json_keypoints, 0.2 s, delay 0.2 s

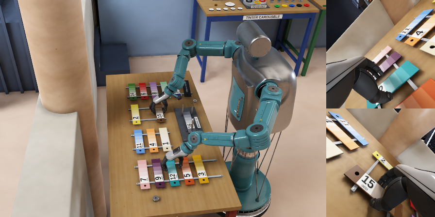R 561 -123 18, 0 0 -100, 100 0 0, 40, tips 15 19 124, 21 73 125, 4 74 125. L 563 357 43, 0 1 -100, -100 1 0, 51, tips 15 -14 125, 21 -80 125, 4 -80 125. Base. Camera 822 1532 1333, -13 -78 -61, -99 15 2
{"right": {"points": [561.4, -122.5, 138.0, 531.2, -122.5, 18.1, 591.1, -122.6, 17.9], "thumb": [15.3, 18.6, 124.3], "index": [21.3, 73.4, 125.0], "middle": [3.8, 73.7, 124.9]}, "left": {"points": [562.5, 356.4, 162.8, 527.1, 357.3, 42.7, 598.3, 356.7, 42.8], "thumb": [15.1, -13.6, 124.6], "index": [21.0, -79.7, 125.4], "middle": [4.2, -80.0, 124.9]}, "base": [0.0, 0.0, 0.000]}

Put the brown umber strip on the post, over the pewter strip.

{"right": {"points": [539.4, -106.0, 190.5, 516.4, -106.0, 70.6, 561.9, -106.2, 70.5], "thumb": [16.3, 34.6, 121.3], "index": [21.1, 63.0, 123.2], "middle": [3.9, 67.2, 123.4]}, "left": {"points": [562.4, 356.4, 162.9, 527.1, 357.3, 42.8, 598.1, 356.7, 42.9], "thumb": [15.1, -13.9, 124.6], "index": [20.8, -80.2, 125.2], "middle": [4.2, -80.1, 124.8]}}
